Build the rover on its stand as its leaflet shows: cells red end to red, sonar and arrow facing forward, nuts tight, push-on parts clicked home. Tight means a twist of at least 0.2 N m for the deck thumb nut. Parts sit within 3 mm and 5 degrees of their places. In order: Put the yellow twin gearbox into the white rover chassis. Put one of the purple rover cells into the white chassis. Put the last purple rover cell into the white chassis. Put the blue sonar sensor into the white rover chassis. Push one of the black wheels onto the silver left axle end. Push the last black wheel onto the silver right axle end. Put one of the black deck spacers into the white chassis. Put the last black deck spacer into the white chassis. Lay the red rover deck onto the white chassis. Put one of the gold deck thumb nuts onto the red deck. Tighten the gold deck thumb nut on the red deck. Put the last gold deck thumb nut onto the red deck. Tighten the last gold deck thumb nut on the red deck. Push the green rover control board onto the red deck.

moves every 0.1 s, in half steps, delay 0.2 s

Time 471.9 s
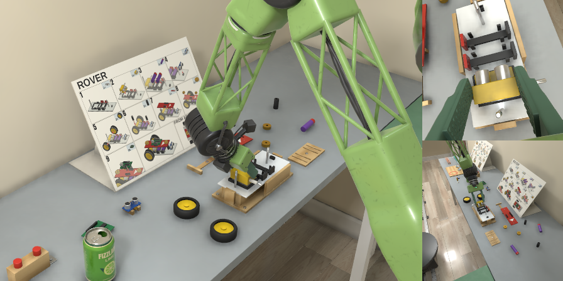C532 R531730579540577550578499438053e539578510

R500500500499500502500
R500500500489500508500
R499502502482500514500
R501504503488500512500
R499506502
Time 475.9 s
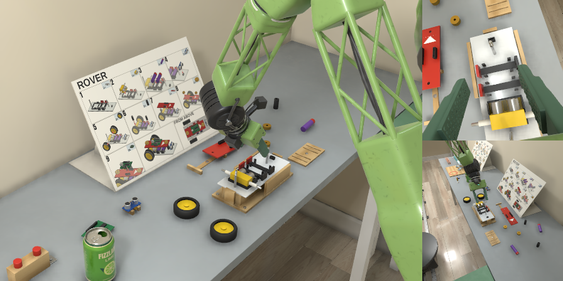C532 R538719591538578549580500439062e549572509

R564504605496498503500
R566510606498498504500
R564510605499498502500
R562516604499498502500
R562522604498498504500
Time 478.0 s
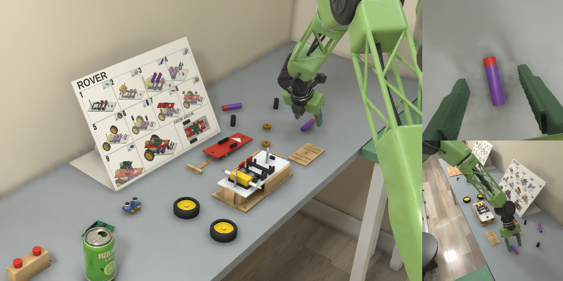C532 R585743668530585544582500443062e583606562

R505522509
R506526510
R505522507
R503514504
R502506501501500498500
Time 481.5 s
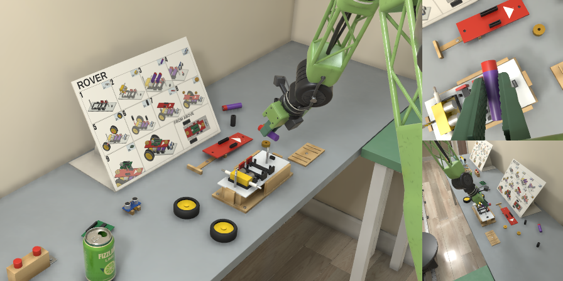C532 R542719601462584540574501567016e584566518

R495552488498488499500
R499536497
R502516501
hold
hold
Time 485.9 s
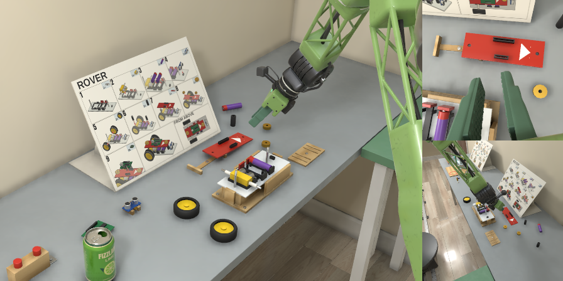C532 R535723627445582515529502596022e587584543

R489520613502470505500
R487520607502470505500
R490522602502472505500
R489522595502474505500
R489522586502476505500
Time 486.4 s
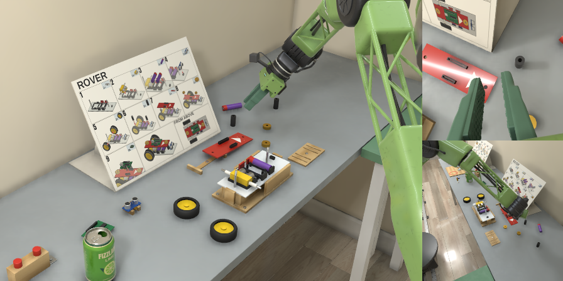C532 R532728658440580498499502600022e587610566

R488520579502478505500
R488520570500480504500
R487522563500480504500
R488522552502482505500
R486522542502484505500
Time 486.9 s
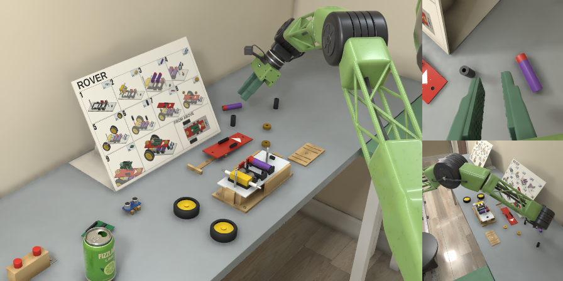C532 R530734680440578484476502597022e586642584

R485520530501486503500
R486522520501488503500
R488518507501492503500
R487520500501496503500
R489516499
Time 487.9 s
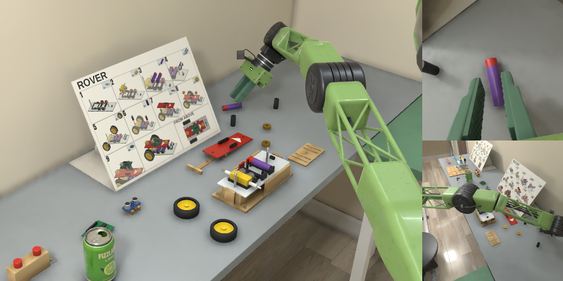C532 R525742691441577475460500592022e583676594

R488522496
R487522494
R489520495
R493514496
hold
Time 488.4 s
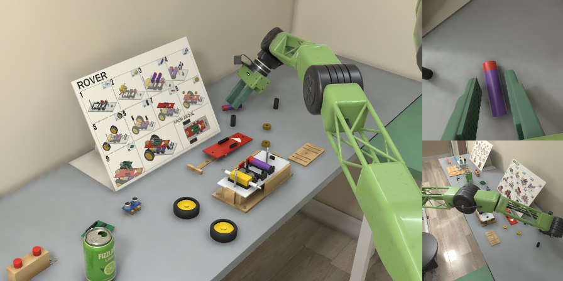C532 R523747690441576474460500592030e582678595

hold
R500500500
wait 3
R500500500500498500470
hold
hold
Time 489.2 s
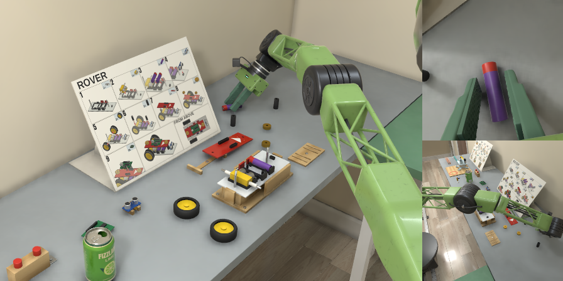C532 R522748690441576474460500592030e581678594

hold
hold
hold
R500490500
R500474500
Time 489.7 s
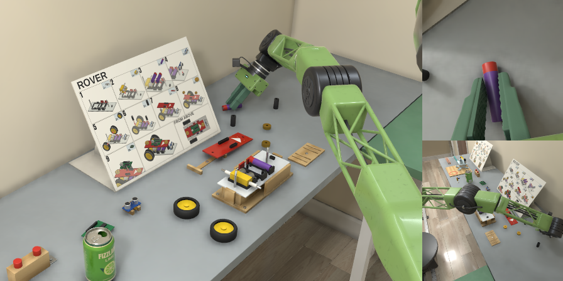C532 R522748690441576474459500591016e581679595

R501460494500504500500
R500454487500510500500
R501450476500514500500
R503454466500516500500
R505458453501518498500
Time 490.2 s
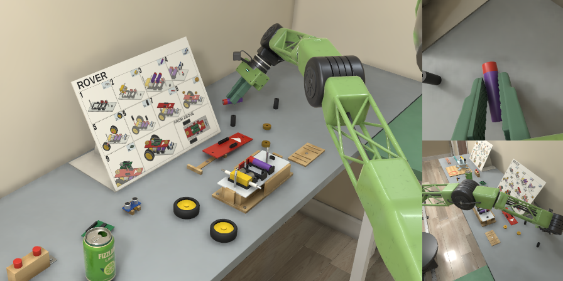C532 R522741688440576476463500593016e581669593

R505460445501520498500
R506462434499522497500
R507468428498522499500
R508470419500522500500
R509472413501522498500
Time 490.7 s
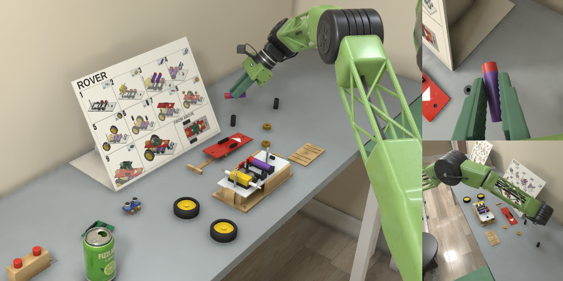C532 R523730675436576487480500598016e583634580

R509472404499524497500
R508476397498526499500
R510478394498526499500
R512480390498526499500
R511484387498526499500
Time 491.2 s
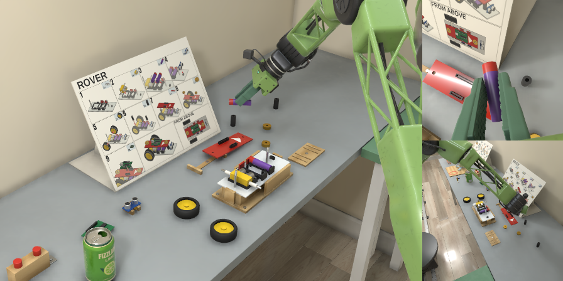C532 R525723650435576503504500600016e585603560

R512488385500528500500
R512492385500528500500
R513496388498528499500
R510500398498528499500
R511506410499526497500
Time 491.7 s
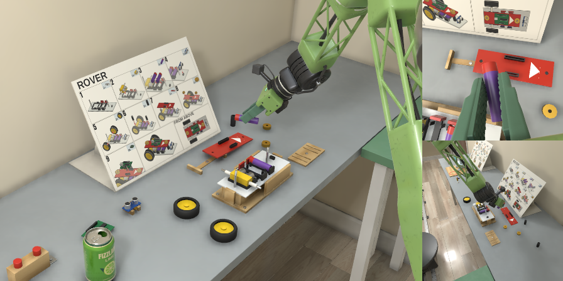C532 R529719619438576520530500595016e585580538

R508510419499524497500
R509518431500524500500
R507524441500522500500
R508534457498520499500
R506540474498514499500
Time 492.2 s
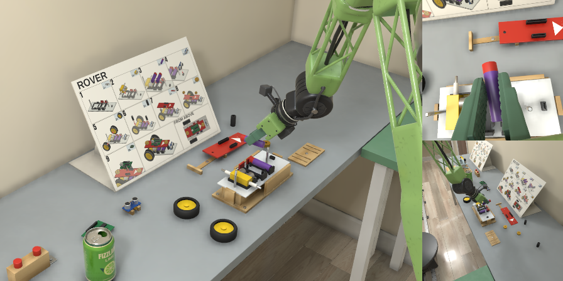C532 R532721595445576534552500585016e582570523

R502540487500508500500
R500532496
R500518500
hold
R500500500
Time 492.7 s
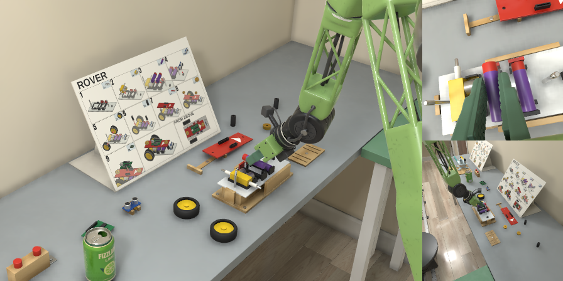C532 R533730588449576540562500579016e578573526

hold
hold
R500502500
R500504500
R498506499
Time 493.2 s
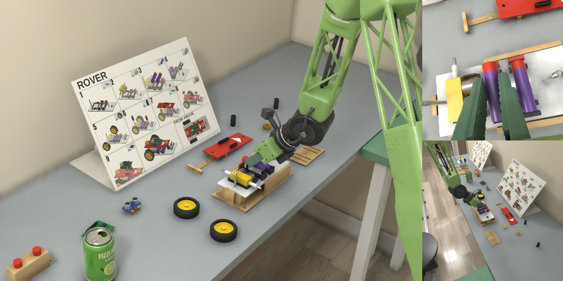C532 R533731589449576540562500579016e578574527

R498506499
R500506500
R502508501
hold
hold
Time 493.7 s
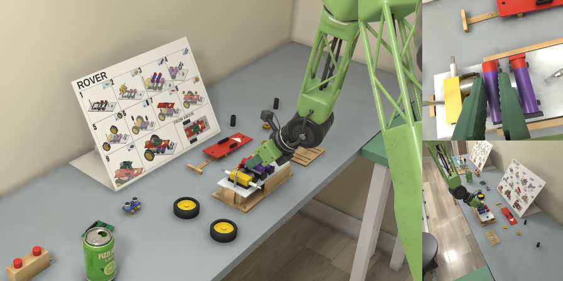C532 R533733588449576540562500579016e577575529

hold
R500506500
R500510500
R500512500
R500512500
R500514500
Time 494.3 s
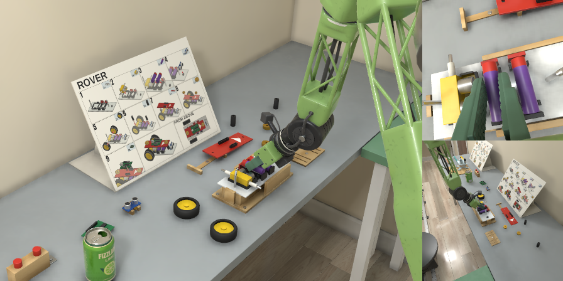C532 R533735589449576540562500579016e577576530

R500514500
R500508500
R500500500
hold
R500498500
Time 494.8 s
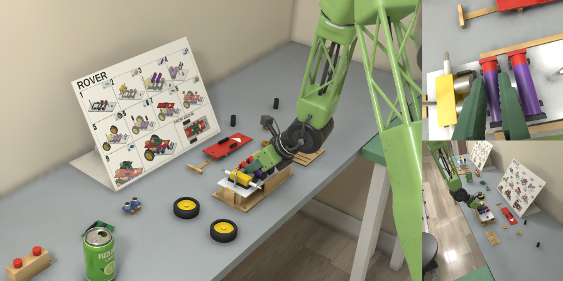C532 R533737589449576540562500579016e576578532

hold
hold
R500498500500500500510
R500498500500500500506
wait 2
R500492500
R500478500
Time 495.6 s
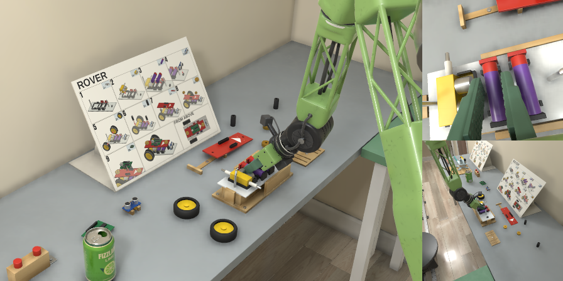C532 R533736589449576540562500579022e576577532

R496464498500492500500
R489462495501480498500
R484466492504466497500
R478478489504456497500
R475488488504452497500
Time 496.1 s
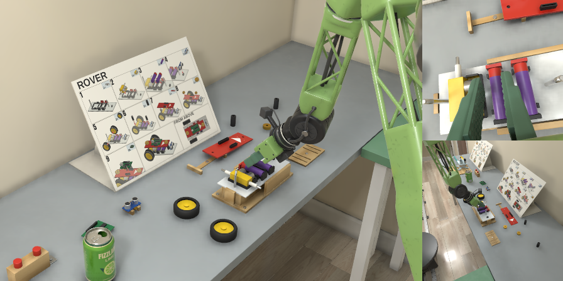C532 R532730588447577537556499583022e578573527

R471492486504448496500
R470492485506444496500
R466496483506440496500
R464500482507436495500
R462502481507432495500
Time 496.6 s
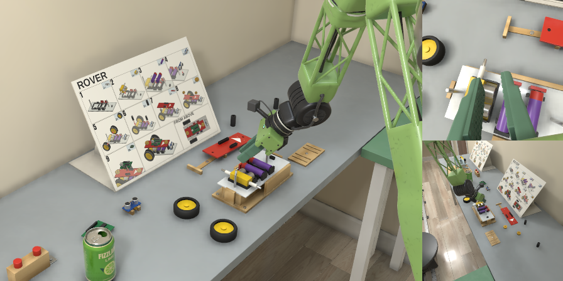C532 R525726585438577514513493599022e580573527

R461502479505430494500
R463506480505428494500
R462508481507426495500
R464508482507428495500
R464508482507428495500
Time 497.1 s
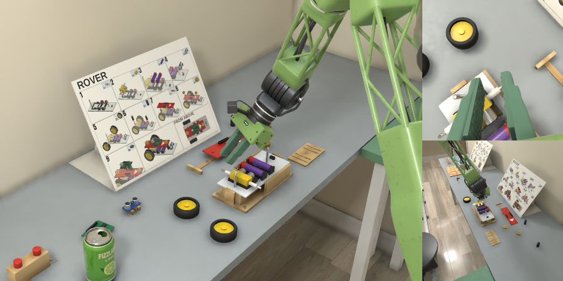C532 R515726579445581480451488586022e573579532

R463510484507428495500
R464512487507428495500
R466512488507428495500
R466512488508428493500
R462516490508428493500
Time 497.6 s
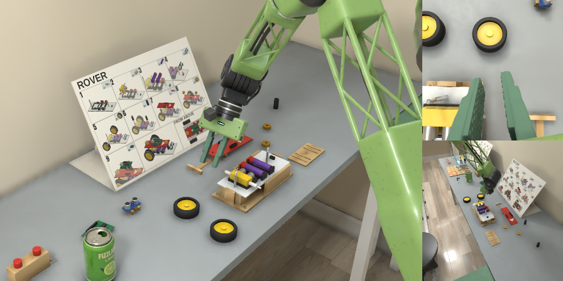C532 R505729575472586456407487534022e557587535

R464514491507428495500
R465516494507428495500
R462516495508428493500
R460518496508430493500
R459518498507434495500
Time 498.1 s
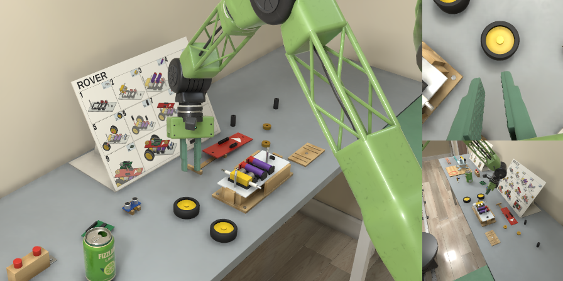C532 R495732573508590456406492466022e538595533

R463514498507448495500
R467514499504468496500
R479510498501484498500
R489504499500494500500
R498500499502498501500
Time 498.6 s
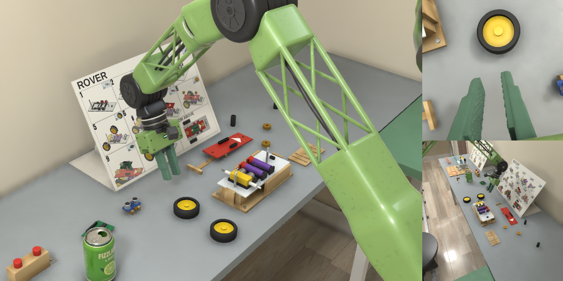C532 R485737572532590472436499423022e522601527

hold
hold
B498504500
B494515500
B489528500
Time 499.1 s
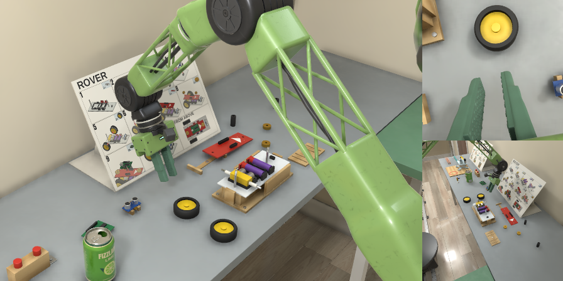C532 R484737572533591474438500421022e521602526

B485534500
B487530500
B494517500
hold
hold
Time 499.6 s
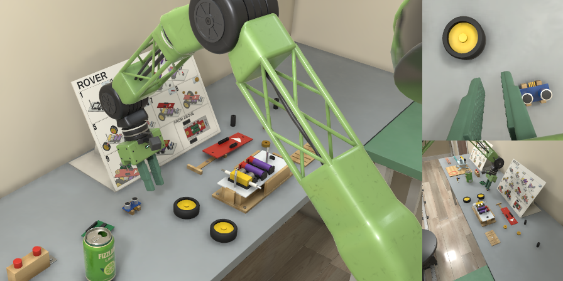C532 R475737560533591474438500421022e512602515

hold
hold
hold
R489500499500500500537
R477500497
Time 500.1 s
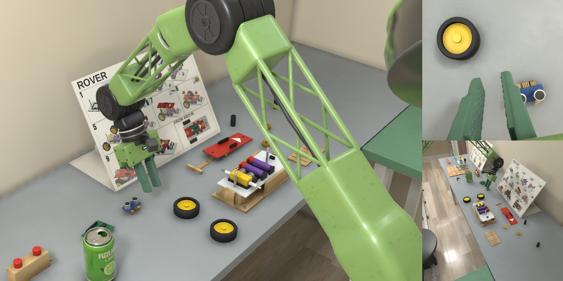C532 R475737560533591474438500421022e512602514

R459502498
R445504495
R441512493
R453518492
R476522495
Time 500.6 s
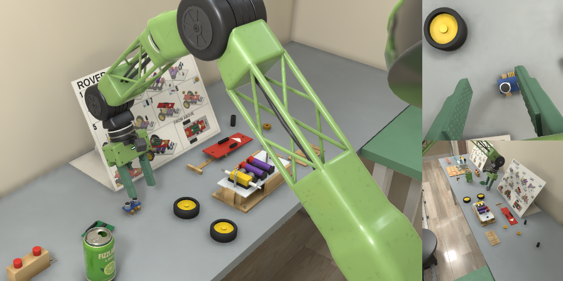C532 R466737559533591474438500421059e507605513

R494522495
hold
hold
R502500501
hold
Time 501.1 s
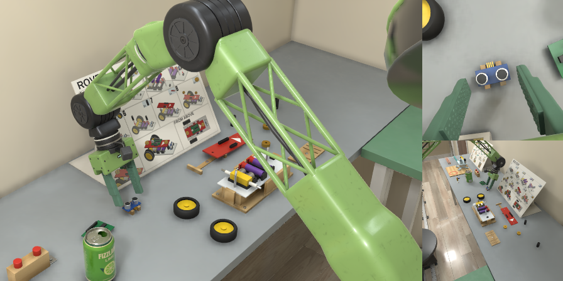C532 R460742558533591474438500421059e502610513

R500500500
hold
R500504500
R503510499
R504518496
R507524495
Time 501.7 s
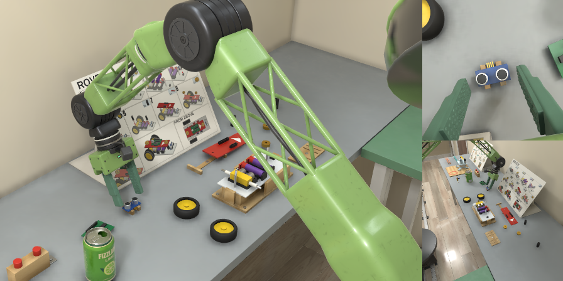C532 R460742558533591474438500421059e502610513

R506524496
R504518497
R502510496
hold
hold
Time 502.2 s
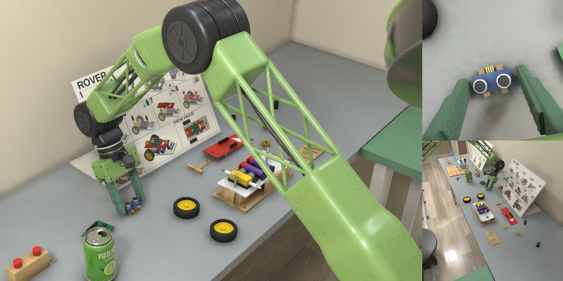C532 R461748557533591474438500421059e501612514

hold
R500500500500500500460
R500500500500500500460
R500500500500500500460
R500500500500500500460
R500500500500500500490
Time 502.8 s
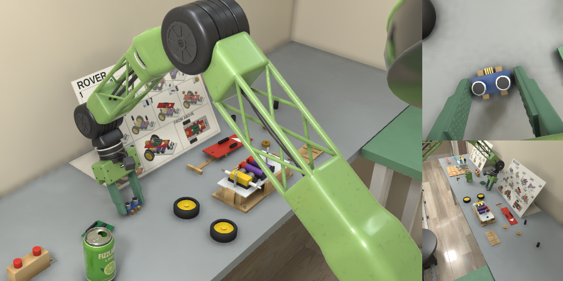C532 R462748556533591474438500421046e501612514

R500500500500500500490
R500492500500500500490
R502476501
R507464508497492510500
R516460521494480526500
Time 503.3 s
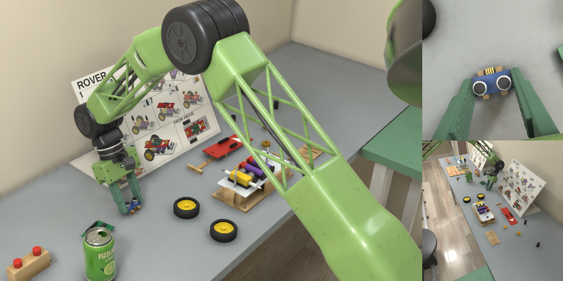C532 R462748557533591474438500421043e501611514

R531464533492470539500
R544472542491466545500
R549478549491466545500
R551480550491468545500
R554484549490468542500
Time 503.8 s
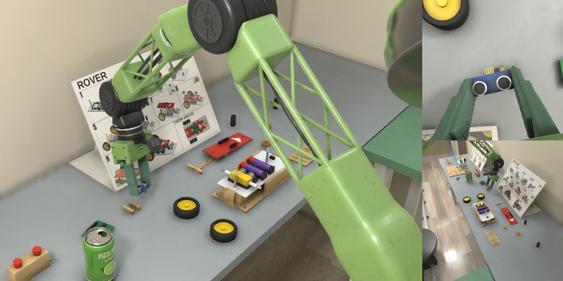C532 R468739563515595474458482411043e515600516

R555484552490466542500
R557486552490466542500
R561486552491466545500
R565486554491466545500
R569484559490464547500
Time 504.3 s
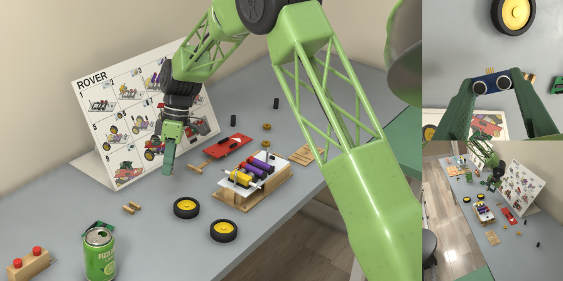C532 R482734577486593465498465406043e536597527

R572482562489460550500
R580482564487458554500
R584482566486458556500
R588482566488456556500
R588484566488456556500
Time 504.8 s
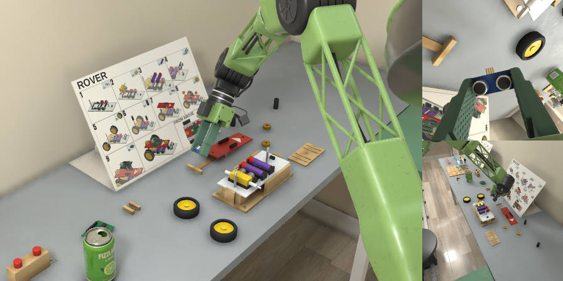C532 R502729593462576447547467418043e556605544

R584484561487458554500
R576486553489462546500
R557490539490474533500
R537496525493484519500
R515500510496492509500
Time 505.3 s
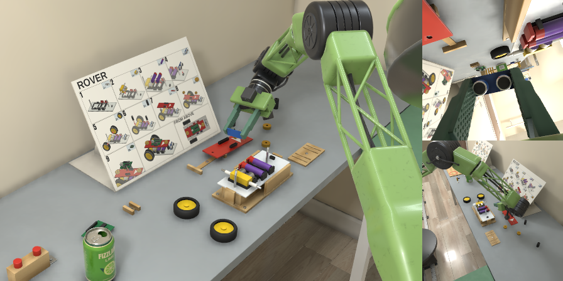C532 R525724610456548424584493447043e572629565

hold
hold
R500502500
hold
hold
